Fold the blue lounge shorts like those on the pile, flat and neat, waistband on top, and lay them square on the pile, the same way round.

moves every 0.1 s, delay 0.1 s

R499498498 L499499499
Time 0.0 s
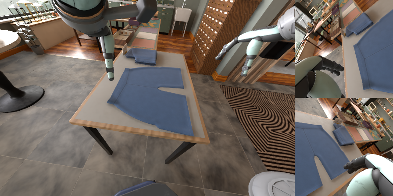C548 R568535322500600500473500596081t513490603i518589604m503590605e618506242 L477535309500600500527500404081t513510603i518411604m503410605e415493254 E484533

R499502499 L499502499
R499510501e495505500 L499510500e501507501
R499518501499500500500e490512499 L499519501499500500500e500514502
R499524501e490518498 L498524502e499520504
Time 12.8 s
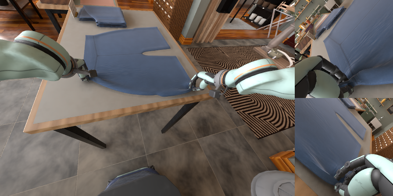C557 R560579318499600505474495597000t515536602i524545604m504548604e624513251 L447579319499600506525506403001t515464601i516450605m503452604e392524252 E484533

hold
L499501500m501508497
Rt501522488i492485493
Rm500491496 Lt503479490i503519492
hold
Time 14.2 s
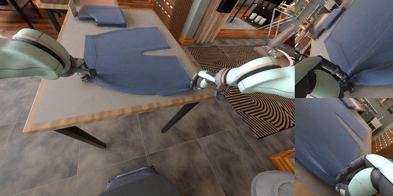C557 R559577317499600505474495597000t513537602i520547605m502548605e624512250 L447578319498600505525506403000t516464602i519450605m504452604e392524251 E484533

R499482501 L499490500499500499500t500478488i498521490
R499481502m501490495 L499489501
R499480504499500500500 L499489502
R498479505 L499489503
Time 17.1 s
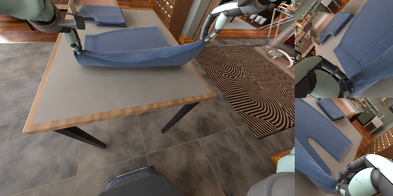C557 R554538339500600500475500597000t513537602i520547605m503548605e615527277 L444558332500600499525499403000t515464602i516450605m504453604e398517254 E484533

B519490508
B530483513
R500502504499500500500 B539478517
B547474520
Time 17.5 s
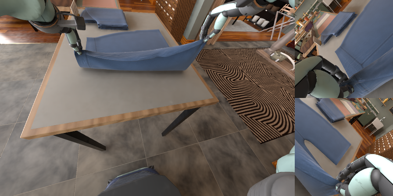C557 R554538340500600501475499597000t513537602i520547605m503548605e615527279 L443558333500600500525500403000t515464602i516450605m504453604e398518256 E484533

R501498499 L500498499 B551472522
B553471524
B552471523
B549473521
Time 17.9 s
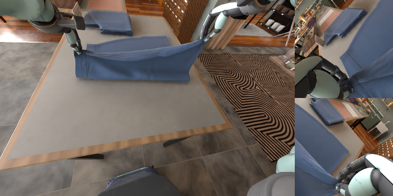C557 R554538339500600500475500597000t513537602i520547605m503548605e614527277 L443558332500600499525499403000t515464602i516450605m504453604e397517254 E484533

B543476519
B534481515
Li500522490 B523487510
B512493505
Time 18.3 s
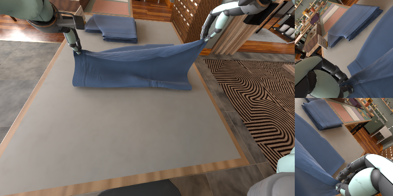C557 R554538338500600500475500597000t513537602i520547605m503548605e614526276 L443559331500600499525499403000t515464602i516450605m504453604e397517252 E484533

Lt501477488
Lt501477488m500508496
hold
Lm501509496
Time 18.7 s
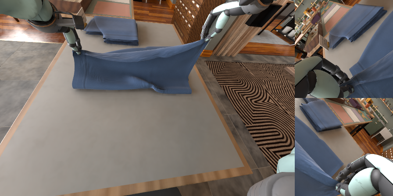C557 R554538338500600500475500597000t513537602i520547605m503548605e615526277 L443558331500600500525500403000t516464602i517450606m503453604e397517254 E484533

hold
Li499522490
hold
hold
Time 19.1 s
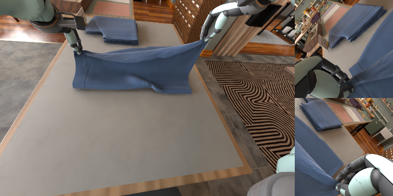C557 R554538339500600500475500597000t513537602i520547605m503548605e615527277 L443558332500600499525499403000t516465603i517450606m504454605e397517254 E484533

Lt501476487
hold
hold
hold
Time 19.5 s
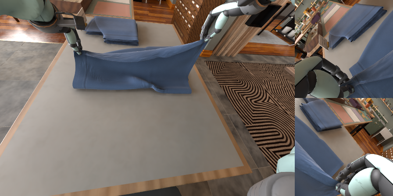C557 R554538339500600500475500597000t513537602i520547605m503548605e615527277 L443558332500600499525499403000t516465603i517450606m504454605e397517254 E484533

hold
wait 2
R499498504 L499499500
R498498509 L499499502
R498499512500501500500 L499500503500501500500
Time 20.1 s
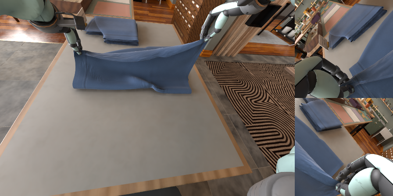C557 R554538340500600500475500597000t513537602i520547605m503548605e614527278 L443558332500600499525499403000t516465603i517450606m504454605e397517254 E484533

R498500514 L499501503
R497500515501501500500 L499501503501501500500
R497501516501502500500 L499501503501501500500
R497502518 L500502504500501500500
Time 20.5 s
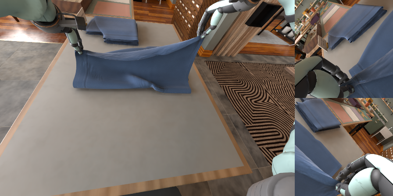C557 R553539346500600500476500597000t513537602i520547605m503548605e610529282 L443559334500600500524500403000t516465603i517450606m504454605e398518255 E484533

R497503519500501499500 L500502505500502500500
R497505520500502499500 L499503505
R497505520501502500500 L499503505501501500500
R497506520501502500500 L499503505501502500500
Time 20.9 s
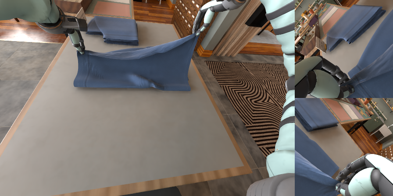C557 R552541355500600499479501598000t513537602i520547605m503548605e605532288 L443561336500600499522499402000t516465603i517450606m504454605e399520256 E484533

R496507520501502500500 L499504504
R496508520501502500500 L499505505500502500500
R497510521501502500500 L499505505500502500500
R497514521501502500500 L500506505500502500500
